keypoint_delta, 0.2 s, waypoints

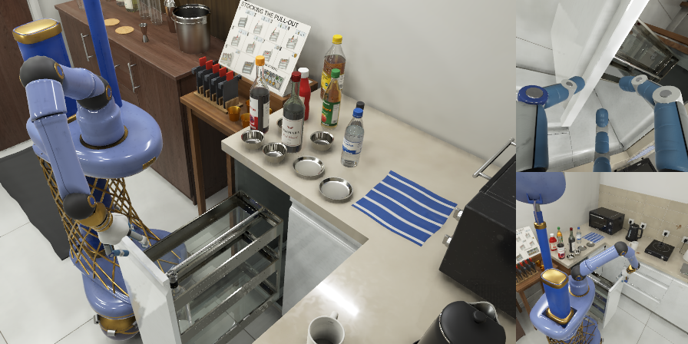R -352 999 863, 31 91 30, 66 -42 62, 50, tips 0 -33 147, 28 16 147, -29 17 146. Base. Camera 1480, 0 65 76, 100 -1 0

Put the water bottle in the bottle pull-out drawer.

R499477499498502498503497504t500499500i500500500m499500500 B500500500
